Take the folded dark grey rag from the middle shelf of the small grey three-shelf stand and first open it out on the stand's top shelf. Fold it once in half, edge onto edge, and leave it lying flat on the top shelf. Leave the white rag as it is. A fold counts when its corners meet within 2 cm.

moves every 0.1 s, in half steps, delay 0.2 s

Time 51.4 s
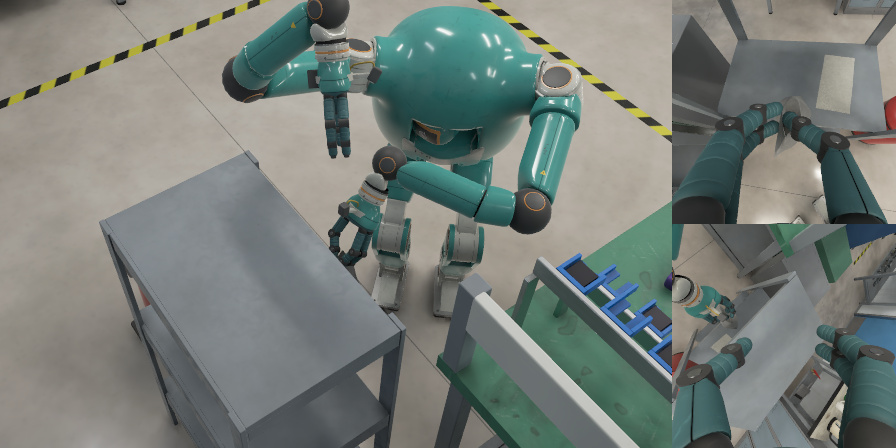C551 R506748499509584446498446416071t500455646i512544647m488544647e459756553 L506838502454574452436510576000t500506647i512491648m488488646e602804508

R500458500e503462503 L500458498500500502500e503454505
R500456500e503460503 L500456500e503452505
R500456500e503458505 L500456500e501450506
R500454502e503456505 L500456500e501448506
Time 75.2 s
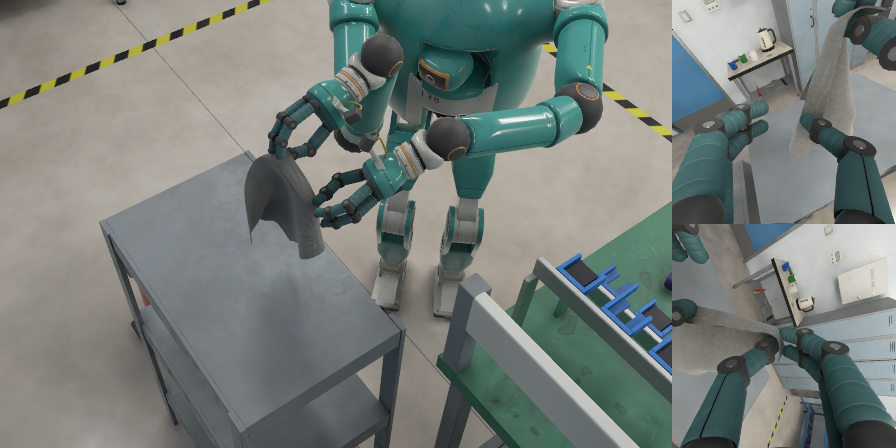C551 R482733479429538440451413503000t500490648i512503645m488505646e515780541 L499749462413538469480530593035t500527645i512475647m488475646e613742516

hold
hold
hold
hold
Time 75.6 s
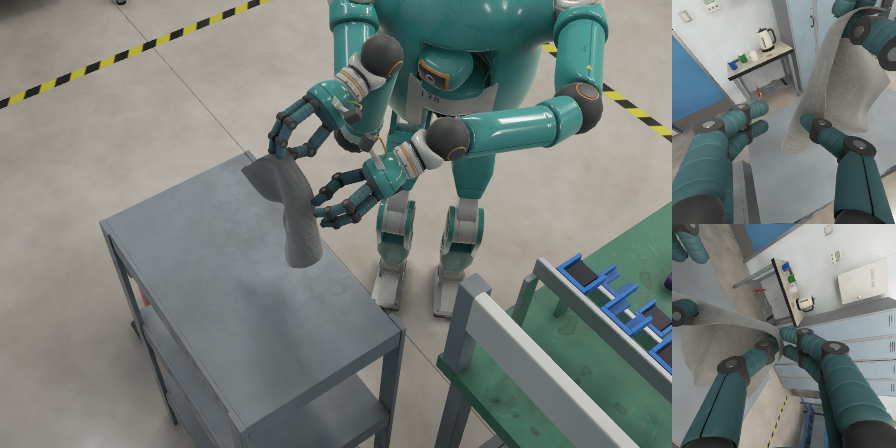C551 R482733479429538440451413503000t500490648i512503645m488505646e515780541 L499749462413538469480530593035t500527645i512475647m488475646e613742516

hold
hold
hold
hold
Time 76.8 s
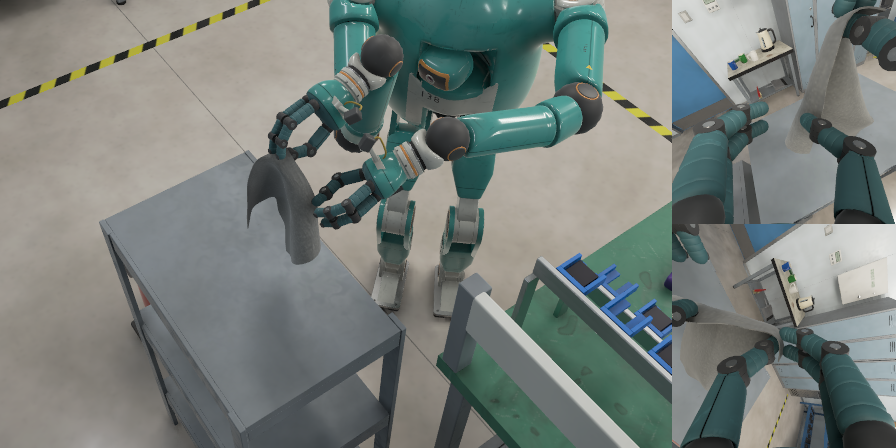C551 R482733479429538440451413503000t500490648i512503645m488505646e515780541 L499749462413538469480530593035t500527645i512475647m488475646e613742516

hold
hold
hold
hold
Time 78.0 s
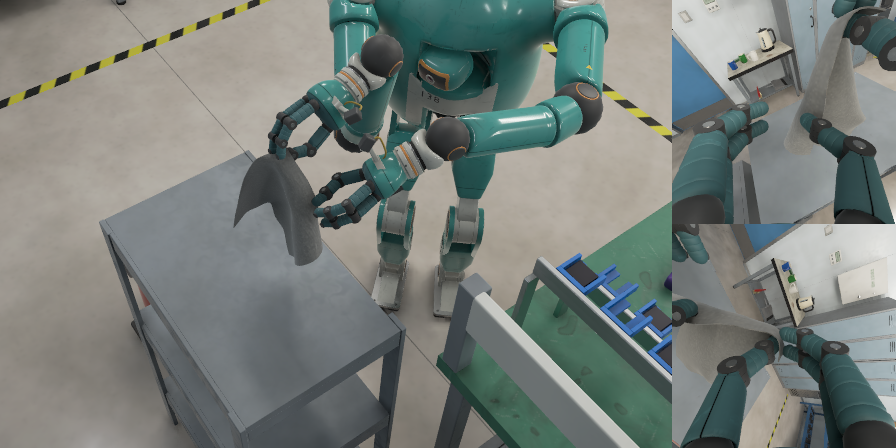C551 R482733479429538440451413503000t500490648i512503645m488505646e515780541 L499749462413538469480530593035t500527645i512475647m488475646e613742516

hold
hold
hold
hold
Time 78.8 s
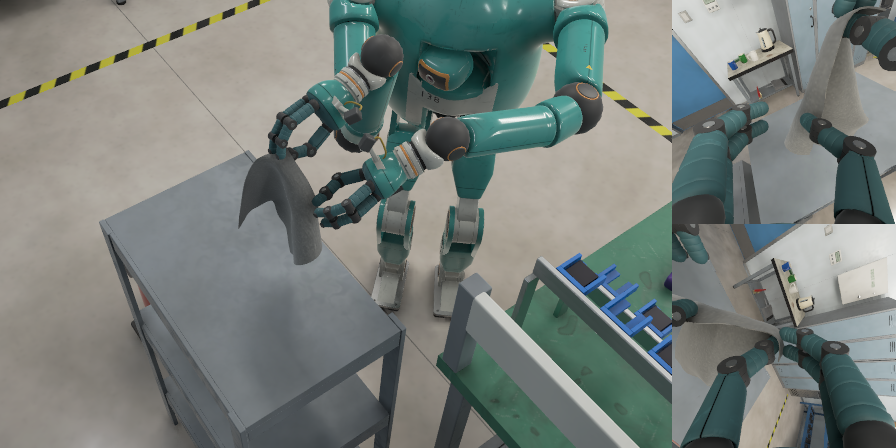C551 R482733479429538440451413503000t500490648i512503645m488505646e515780541 L499749462413538469480530593035t500527645i512475647m488475646e613742516

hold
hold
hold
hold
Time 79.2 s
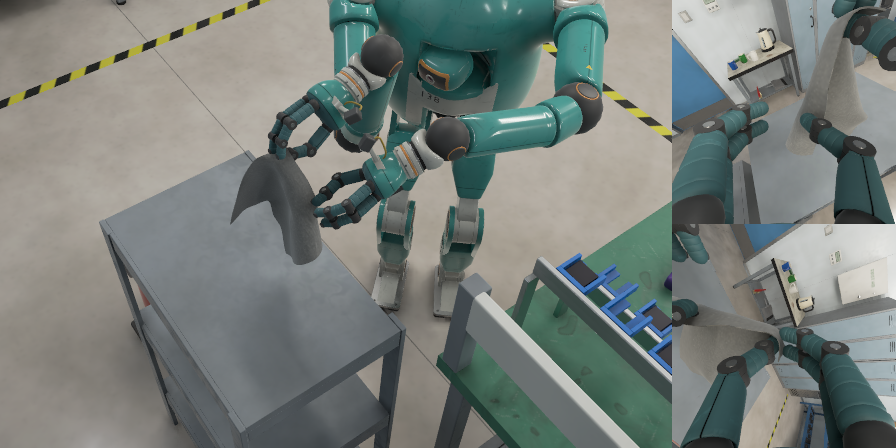C551 R482733479429538440451413503000t500490648i512503645m488505646e515780541 L499749462413538469480530593035t500527645i512475647m488475646e613742516

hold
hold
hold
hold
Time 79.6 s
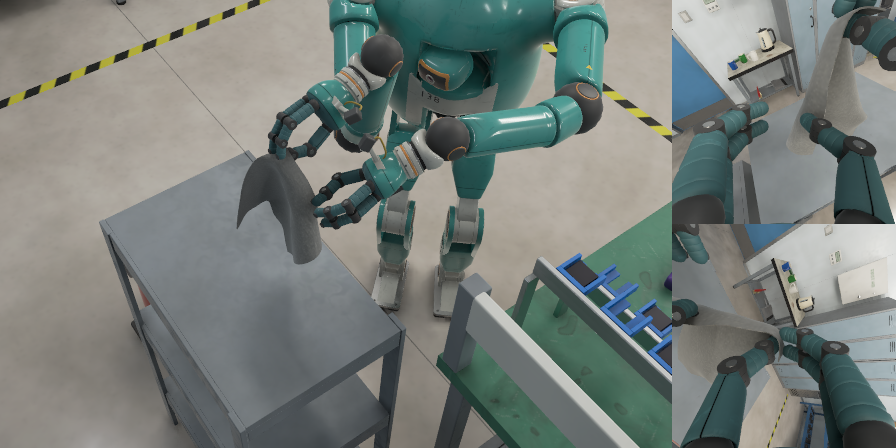C551 R482733479429538440451413503000t500490648i512503645m488505646e515780541 L499749462413538469480530593035t500527645i512475647m488475646e613742516

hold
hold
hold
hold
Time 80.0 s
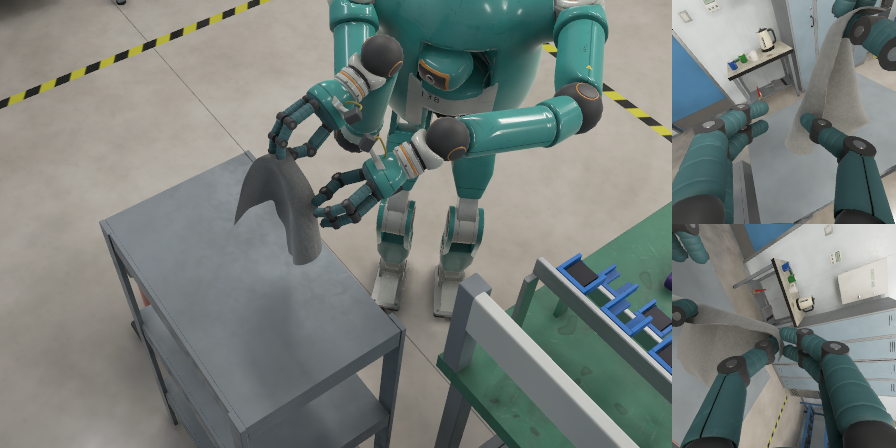C551 R482733479429538440451413503000t500490648i512503645m488505646e515780541 L499749462413538469480530593035t500527645i512475647m488475646e613742516

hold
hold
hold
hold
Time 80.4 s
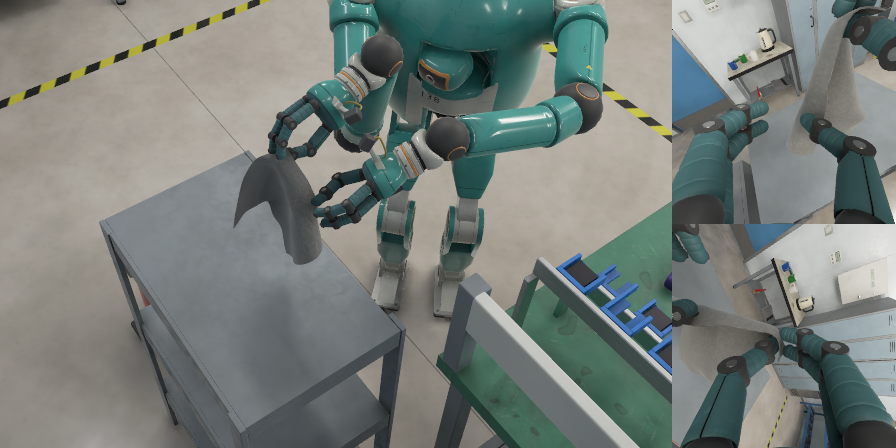C551 R482733479429538440451413503000t500490648i512503645m488505646e515780541 L499749462413538469480530593035t500527645i512475647m488475646e613742516

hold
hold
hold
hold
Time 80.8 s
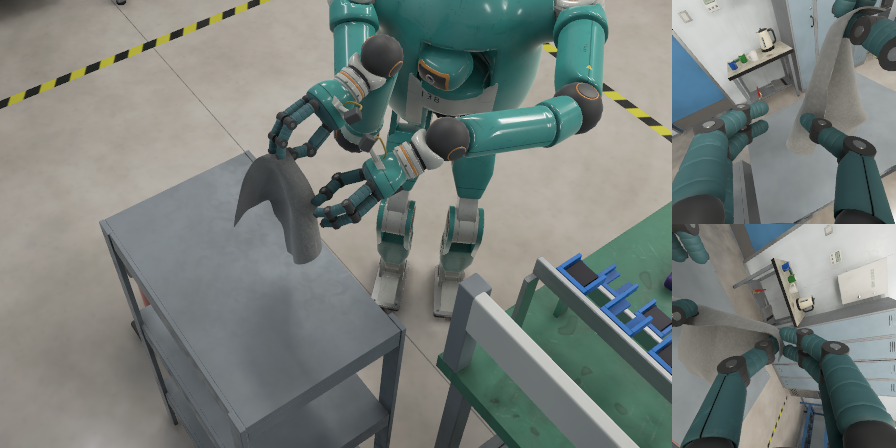C551 R482733479429538440451413503000t500490648i512503645m488505646e515780541 L499749462413538469480530593035t500527645i512475647m488475646e613742516

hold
L526512494
L554524490
L568530499503498505500
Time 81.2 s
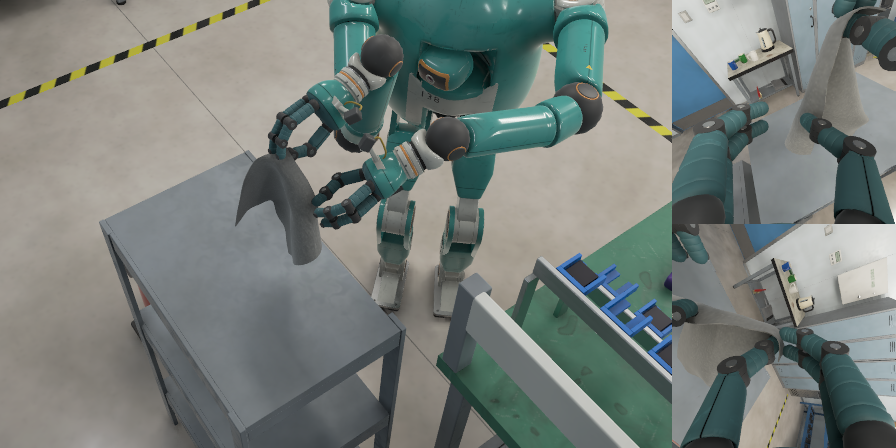C551 R482733479429538440451413503000t500490648i512503645m488505646e515780541 L499749462413538469480530593035t500527645i512475647m488475646e613742516

L564532515506496512500
L550552524507494516500
L537570527508494518500
L530582530510494519500
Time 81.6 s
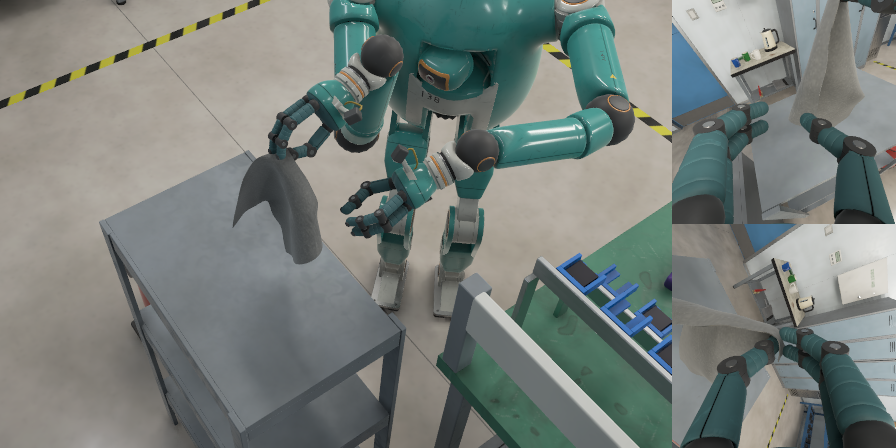C551 R482733479429538440451413503000t500490648i512503645m488505646e515780541 L513756463412534468476527593035t500527645i512475647m488475646e629748514

L527578527510494519500
L522562521509494516500
L515546516506496512500
L508524508
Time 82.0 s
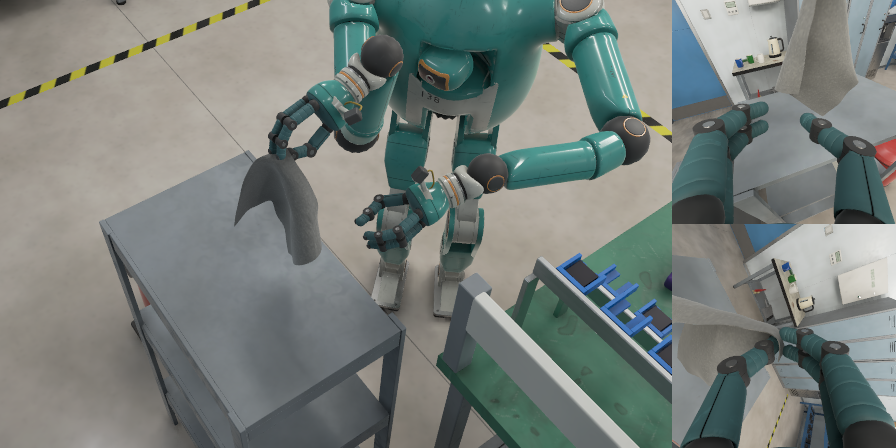C551 R482734479429538440451413503000t500490648i512503645m488505646e515780541 L519771469409525466470518594035t500527645i512475647m488475646e641763516

hold
L500500500500500500500
hold
hold
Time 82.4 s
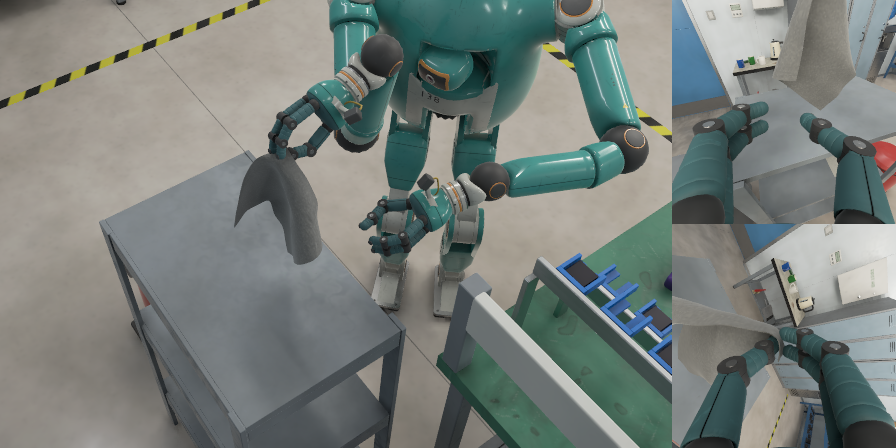C551 R482733479429538440451413503000t500490648i512503645m488505646e515780541 L521777471409521465467514593035t500527645i512475647m488475646e643771518

R501500494500506500500 Lt500501500i500498500m500498500
R505500489500514500500e523490497 L498498498
R508500483500520500500e538484494 L490498491502494500500
R509498478498524500500e543476493 L479496485502488500500t500501500
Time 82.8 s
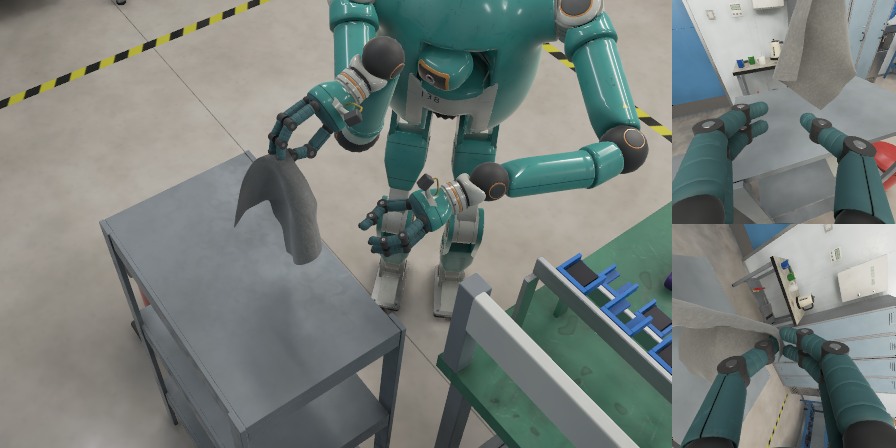C551 R482733478427538443451413505000t500490648i512503645m488505646e515780540 L521777471409521465467514593036t500527645i512474647m488474647e643771518

R508500473500528500500e541470493 L472496479504484499500
R508498473500528500500 L471490475504482499500
R510502476500528500500 L471492475504482499500
R508500475498526500500 L471492475502482500500
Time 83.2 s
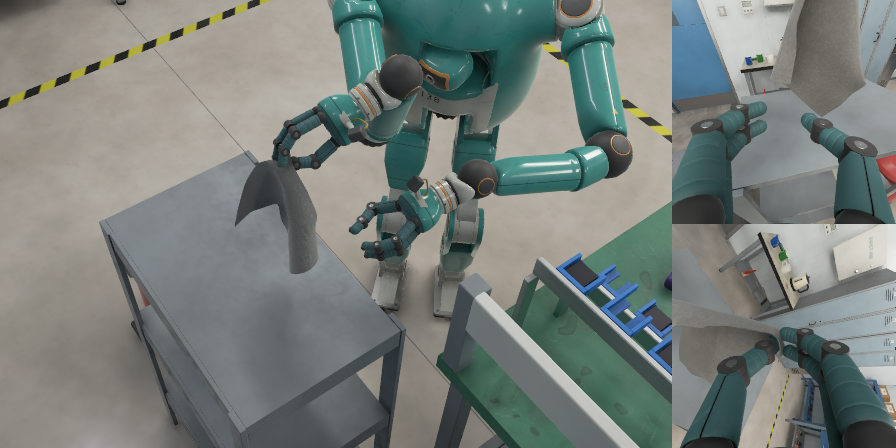C551 R483733474419538455452413512000t500490648i512503645m488505646e524774539 L517776468412522459460512591038t500528645i512473647m488473647e637775518

R508500475498526500500 L471492475502482500500
R506500475500526500500 L470492477504482499500
R506500473500528500500 L468490476504482499500
R505500477500526500500 L468492476504482501500
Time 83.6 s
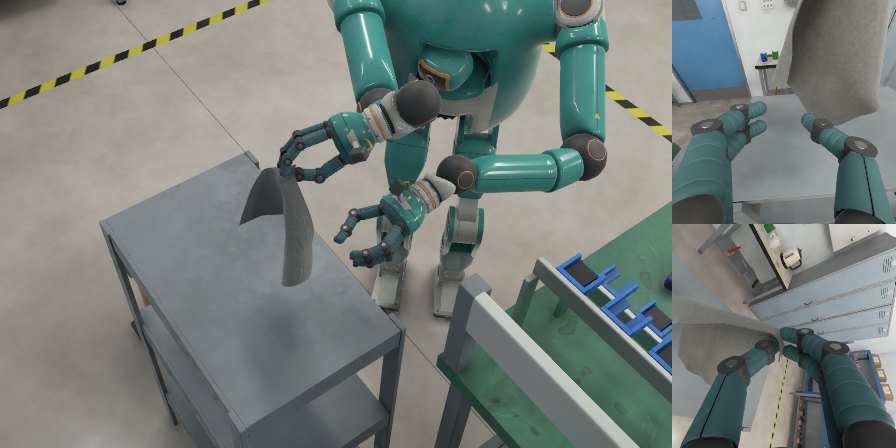C551 R485733469411538476457413523000t500491648i512503646m488505646e526764536 L510774461419523447447510584038t500528645i512473647m488473647e626778520

R505502487500516500500 L469492474502482500500
R503502495 L470494477502482498500
L475494482502486498500
L485496486502490500500
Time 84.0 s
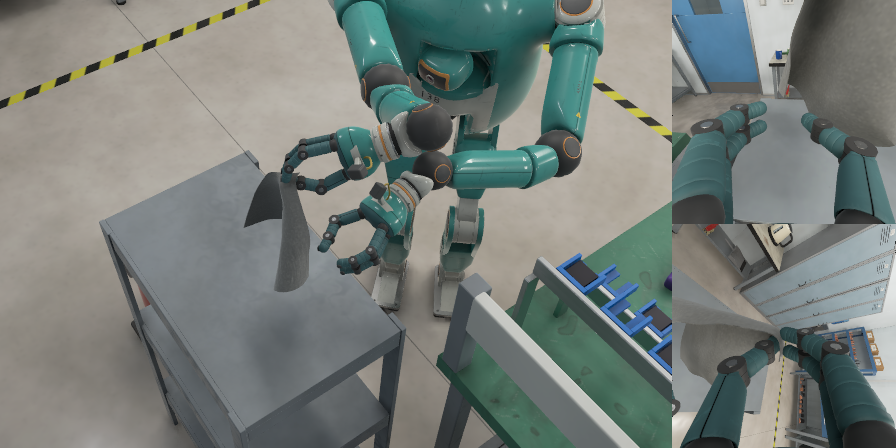C551 R487733465408537490461413530000t500491648i512503646m488505646e528748535 L504773456426525438438508578038t500528645i512473647m488473647e613777521

L494498492
R500500500500500500500
R500500500 L500498500
hold
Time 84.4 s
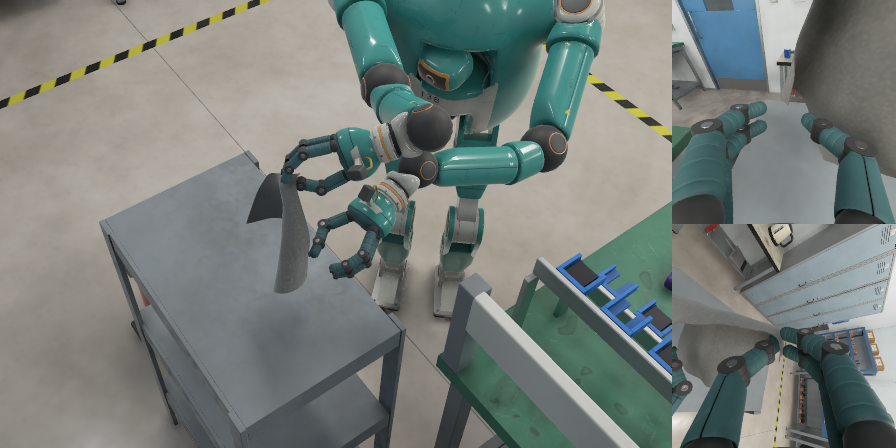C551 R487733465408538490461413530000t500491648i512503646m488505646e528747535 L500772452431526433432507573038t500528645i512473647m488473647e606775522

hold
hold
hold
hold
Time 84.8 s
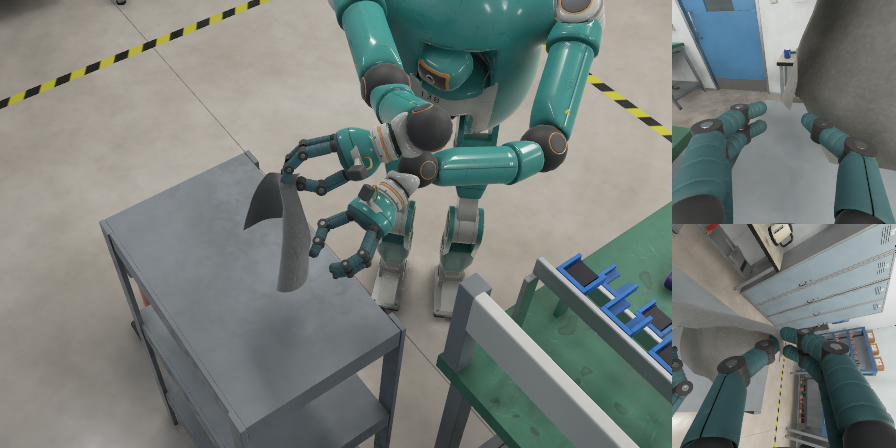C551 R487733465408538490461413530000t500491648i512503646m488505646e528747535 L500772452431526433432507573038t500528645i512473647m488473647e606775522

hold
hold
hold
hold
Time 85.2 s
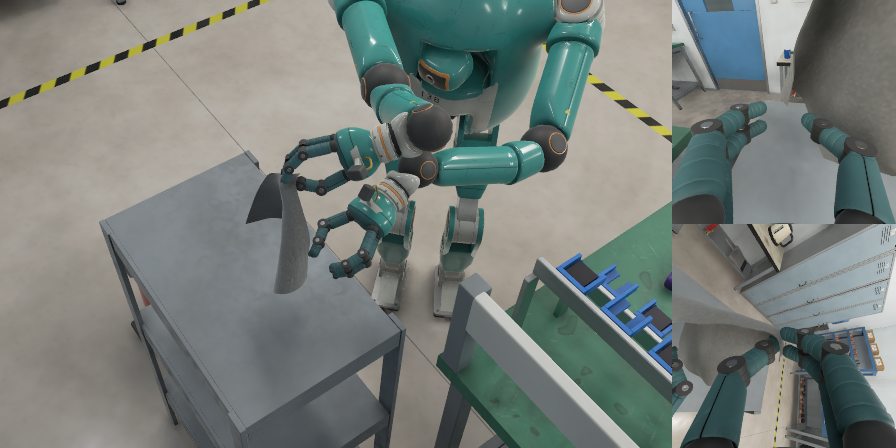C551 R487733465408538490461413530000t500491648i512503646m488505646e528747535 L500772452430526433432507573038t500528645i512473647m488473647e606775522

hold
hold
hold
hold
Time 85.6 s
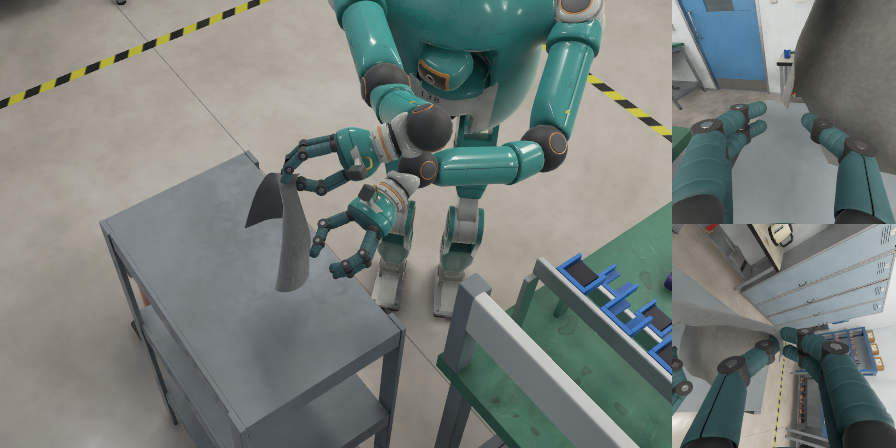C551 R487733465408538490461413530000t500491648i512503646m488505646e528747535 L500772452430526433432507573038t500528645i512473647m488473647e606775522

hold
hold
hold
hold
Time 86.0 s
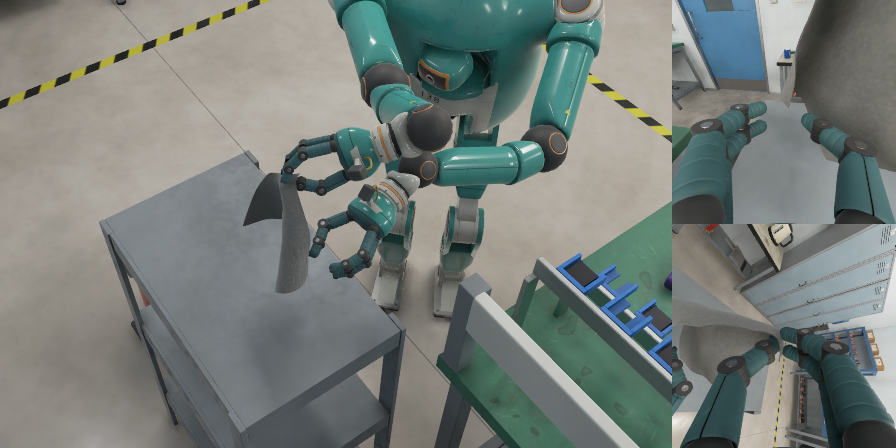C551 R487733465408538490461413530000t500491648i512503646m488505646e528747535 L500772452430526433432507573038t500528645i512473647m488473647e606775522

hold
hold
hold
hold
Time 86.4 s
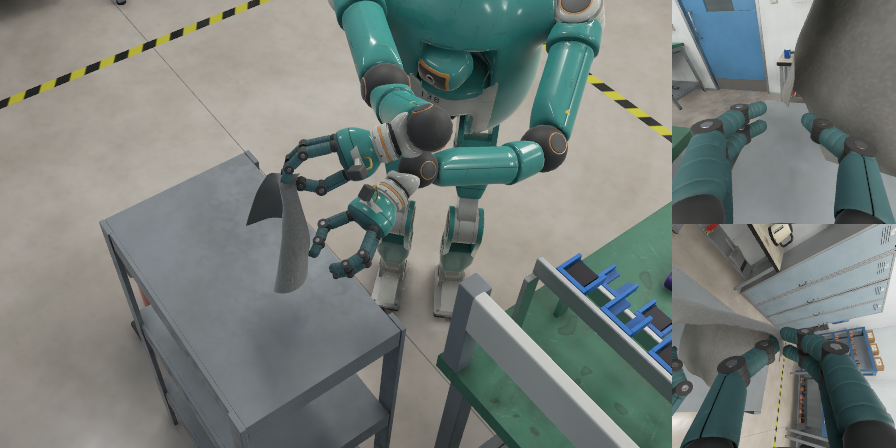C551 R487733465408538490461413530000t500491648i512503646m488505646e528747535 L500772452430526433432507573038t500528645i512473647m488473647e606775522

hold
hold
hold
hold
